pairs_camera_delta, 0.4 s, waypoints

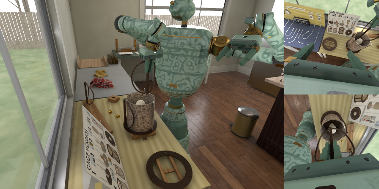R 33 -129 835, -14 78 61, -84 23 -49, 13. L 367 -145 671, -67 74 0, -36 -33 87, 110. Base. Camera 698, 2 -89 -45

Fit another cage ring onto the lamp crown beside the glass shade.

R: position x=+37 y=+27 z=-9 rotation rx=+0.4 ry=-11.7 rz=-6.0 grip=-13 | L: position x=+0 y=+0 z=+0 rotation rx=+0.0 ry=+0.0 rz=+0.1 | base forward=+0 left=+0 turn_left=+0.0
